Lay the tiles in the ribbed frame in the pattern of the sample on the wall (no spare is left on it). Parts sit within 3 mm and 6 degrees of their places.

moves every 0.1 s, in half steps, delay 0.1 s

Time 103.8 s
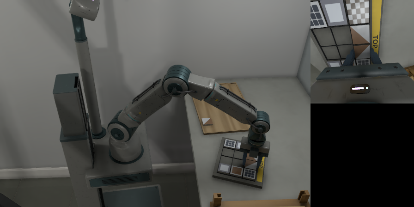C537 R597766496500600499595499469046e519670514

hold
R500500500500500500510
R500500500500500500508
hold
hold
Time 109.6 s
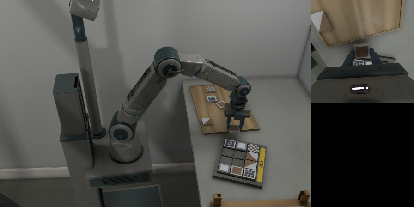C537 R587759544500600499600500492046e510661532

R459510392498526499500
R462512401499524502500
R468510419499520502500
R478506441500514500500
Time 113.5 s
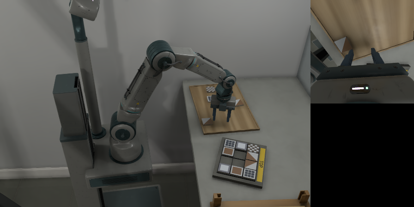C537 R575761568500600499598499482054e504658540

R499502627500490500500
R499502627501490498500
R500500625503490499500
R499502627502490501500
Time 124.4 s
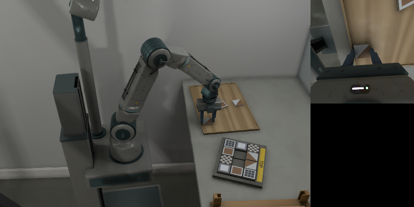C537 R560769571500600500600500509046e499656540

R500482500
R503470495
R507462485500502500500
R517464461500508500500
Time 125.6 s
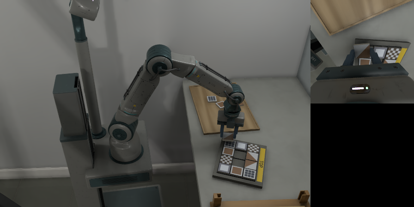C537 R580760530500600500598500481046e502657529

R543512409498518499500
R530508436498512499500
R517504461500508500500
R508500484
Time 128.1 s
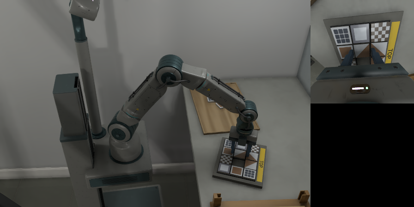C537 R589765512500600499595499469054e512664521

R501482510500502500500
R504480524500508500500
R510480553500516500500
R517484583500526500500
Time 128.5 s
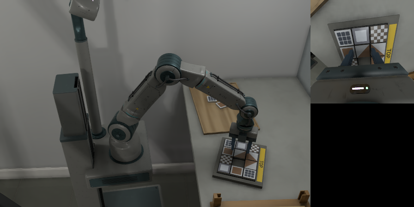C537 R589762515500600499594499465054e511663522

R521492607500532500500
R522496617500536500500
R523500622500538500500
R523500622500538500500
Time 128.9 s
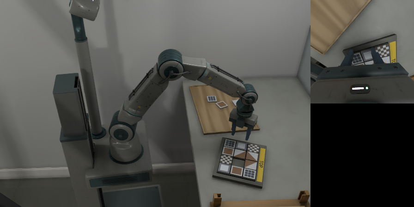C537 R593760537500600499584499445054e513663531

R523502622500538500500
R523500622500538500500
R525500624500538500500
R525500624500538500500
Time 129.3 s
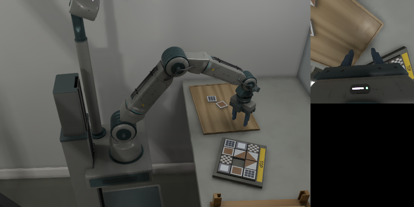C537 R597760562500600499566499425054e518667542

R523504622501538498500
R523510622501538498500
R522516620500538500500
R523520615500536500500
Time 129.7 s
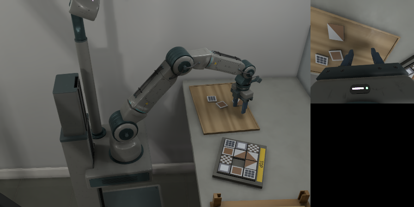C537 R601761587500600499544499410054e523674555

R518520600501530498500
R514516579501524498500
R510508549501516498500
R506504525500508500500
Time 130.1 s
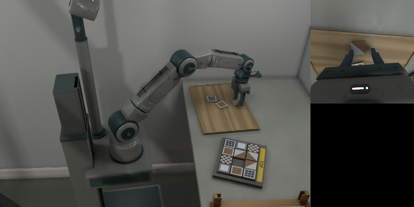C537 R605765606500600500525500403054e528683568

R502498508
hold
R500500500503500499500
hold
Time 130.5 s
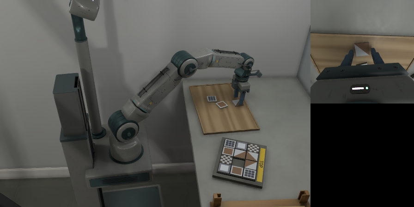C537 R605765608500600499523500403054e529686570

hold
hold
R501510498
R501518498
R500520500
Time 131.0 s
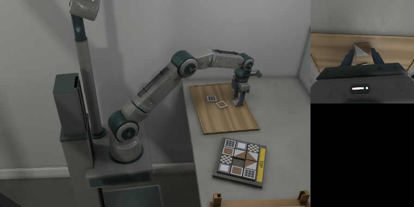C537 R605765608500600501523501403054e529685569

R500514500
hold
hold
hold
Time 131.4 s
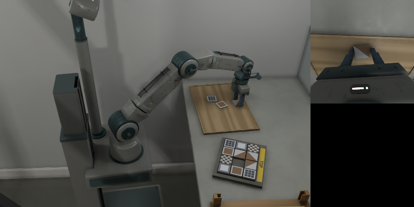C537 R605769608500600501523501403054e529686569

R500498500500500500488
hold
hold
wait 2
R498490499
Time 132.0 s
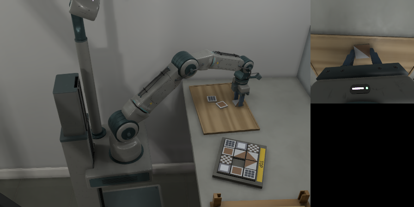C537 R605769608500600501523500403046e529686569

R499478497
R498466492500498500500
R497462479500494500500
R489466446500486500500
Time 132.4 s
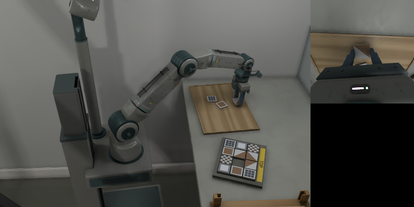C537 R605764607500600500524500403046e529685569

R482472416500478500500
R478482392499472502500
R477490382499468502500
R474496378499466502500
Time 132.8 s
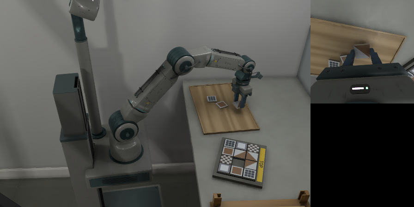C537 R602759590500600500539500408046e524676560

R473498377500466500500
R473498377500466500500
R475500376500466500500
R475500376500466500500
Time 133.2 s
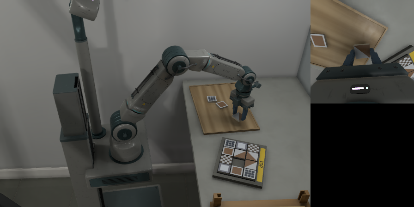C537 R597759565500600500560500420046e518668546

R474500378499466502500
R474498378499466502500
R474498378500468500500
R474502378500468500500
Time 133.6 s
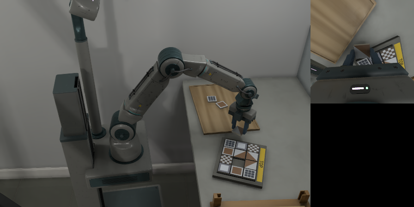C537 R592759540500600500577500436046e513663535

R474506378498466499500
R477510382498466499500
R477510385500468500500
R480512400500474500500
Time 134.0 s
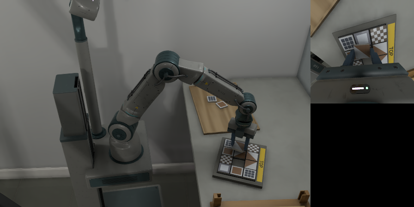C537 R588760515500600499590499456046e510662525

R483510421500478500500
R489506453498486499500
R494500475500492500500
R498500492
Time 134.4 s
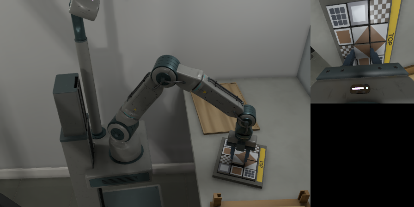C537 R585762501501600499595499468046e508662518

hold
hold
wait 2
R500504500
R500510500
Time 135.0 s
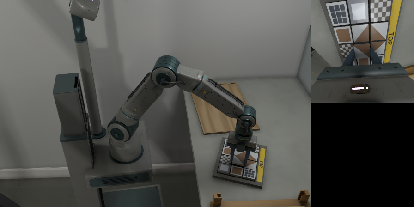C537 R585762500500600500595499469046e509662517

R500514500
R500514500
R500510500
R500506500
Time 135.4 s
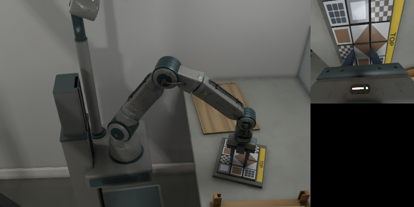C537 R585765500500600500595500469046e509663517

hold
R500502500
hold
R500500500
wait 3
R500500500498500499510
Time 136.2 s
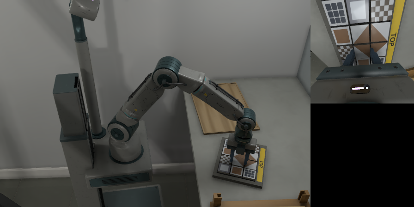C537 R585765500500600500595499469046e510663517

R500500500498500499508
hold
hold
R500496500
R500486500
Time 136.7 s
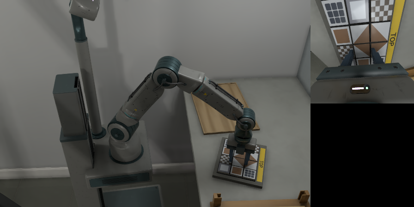C537 R585765500501600499595499469054e510663517

R497468501
R493444500
R485424498
R476410497
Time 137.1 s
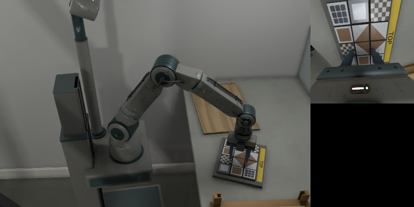C537 R584759500501600499595499469054e507661518

R467406496
R465410495
R467424496
R476444497
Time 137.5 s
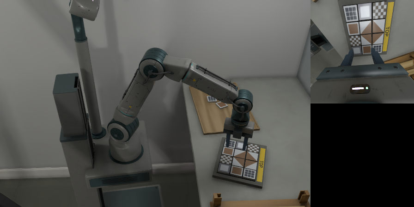C537 R578741499501600499595498469054e496656521

R482462498
R489478498
hold
R498496499
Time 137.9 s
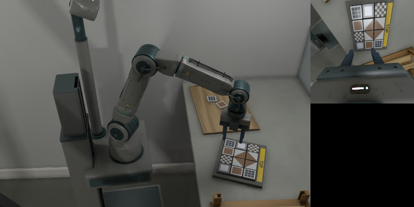C537 R574732499501600499595499469054e491653523

hold
R500500500
hold
hold
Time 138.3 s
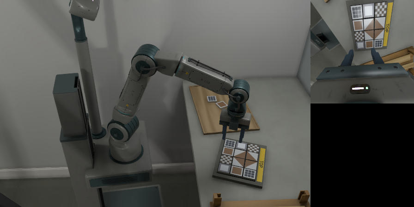C537 R574731499501600499595499469054e491653523

hold
hold
hold
hold
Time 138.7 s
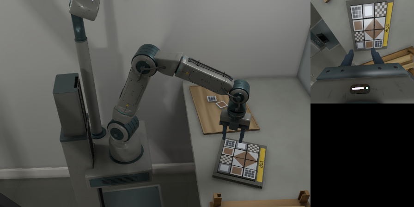C537 R574732499501600499595499469054e491653523

hold
hold
hold
hold
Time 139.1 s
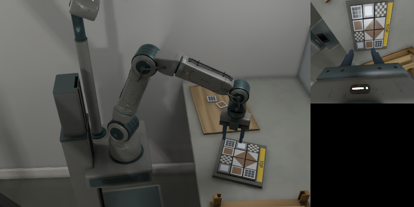C537 R574732499501600499595499469054e491653523

done
